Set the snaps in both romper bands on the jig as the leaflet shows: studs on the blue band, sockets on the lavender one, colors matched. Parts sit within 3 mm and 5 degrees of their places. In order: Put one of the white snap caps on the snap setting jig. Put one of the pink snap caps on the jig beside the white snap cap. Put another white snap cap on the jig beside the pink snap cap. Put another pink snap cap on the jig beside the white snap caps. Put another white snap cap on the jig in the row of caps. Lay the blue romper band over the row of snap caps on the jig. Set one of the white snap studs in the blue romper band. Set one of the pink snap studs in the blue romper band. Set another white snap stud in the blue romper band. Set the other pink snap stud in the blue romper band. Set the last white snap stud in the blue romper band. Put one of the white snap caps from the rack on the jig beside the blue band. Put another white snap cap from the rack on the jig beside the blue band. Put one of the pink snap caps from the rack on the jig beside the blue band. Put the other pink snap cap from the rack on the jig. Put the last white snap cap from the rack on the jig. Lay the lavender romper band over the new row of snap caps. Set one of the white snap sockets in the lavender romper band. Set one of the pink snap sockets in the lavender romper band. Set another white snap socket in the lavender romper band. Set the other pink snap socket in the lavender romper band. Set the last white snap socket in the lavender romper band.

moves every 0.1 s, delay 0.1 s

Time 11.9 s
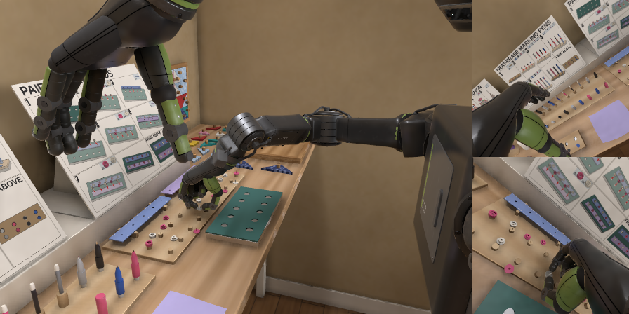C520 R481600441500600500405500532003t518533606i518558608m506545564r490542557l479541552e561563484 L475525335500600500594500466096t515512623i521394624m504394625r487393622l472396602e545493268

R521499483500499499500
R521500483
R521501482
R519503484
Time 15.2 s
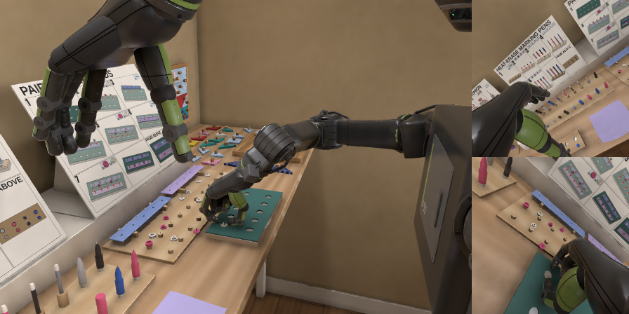C520 R495602429501600500405501531007t518531606i518562608m506545564r490542557l479541552e562565484 L475525335500600500594500466096t515512623i521394624m504394625r487393622l472396602e545493268

R500490500m500499507r500497504l501497503
R501494500m500499507r500498506l500499505
Rm500500505r500500504
Rr500501503l500500503
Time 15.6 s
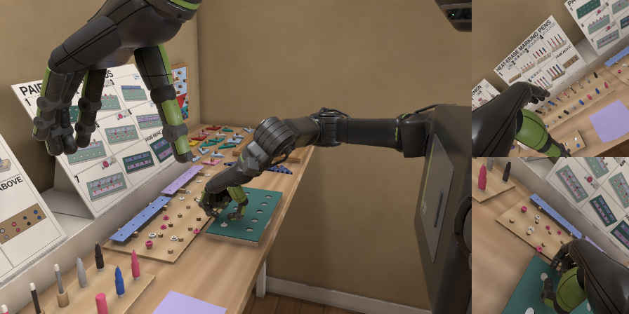C520 R495599429501600500405501531007t518531606i518563608m506543572r490540562l479539556e561563484 L475525335500600500594500466096t515512623i521394624m504394625r487393622l472396602e545493268

Rm500500502r500500502
R500499500500501501500r500500502l500500502
R498497500500505501500r500500502
R496497499500509500500
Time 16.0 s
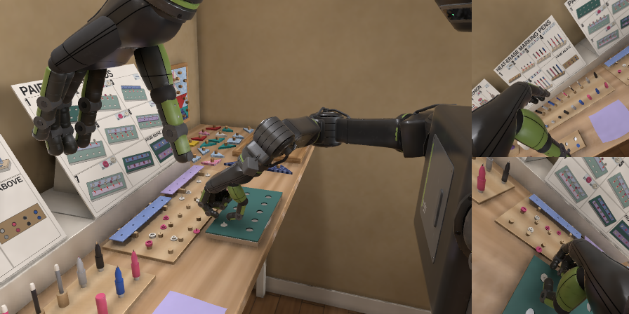C520 R494599429500600500406500533007t518531606i518563608m507543574r490540565l478539559e561563484 L475525335500600500594500466096t515512623i521394624m504394625r487393622l472396602e545493268

R495497498499513500500
R496498498500516500500l501500500
R496499498500517500500e484494487
R496499499500518500500e485488488
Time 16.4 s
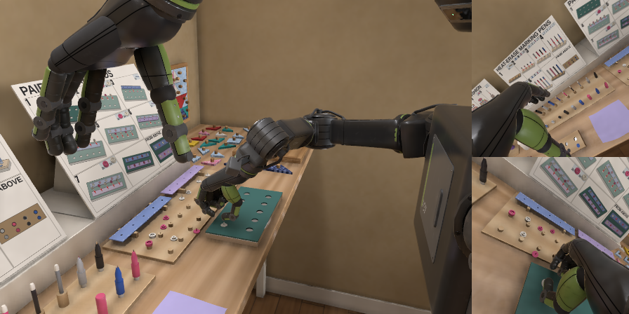C520 R492599428500600500414500552007t518531606i518563608m507543574r490541566l479539559e556563480 L475525335500600500594500466096t515512623i521394624m504394625r487393622l472396602e545493268

R497499499500518500500e486486488
R497499499500517500500e486485488
R497499499500517500500e486486487
R497499499500517500500e487487487
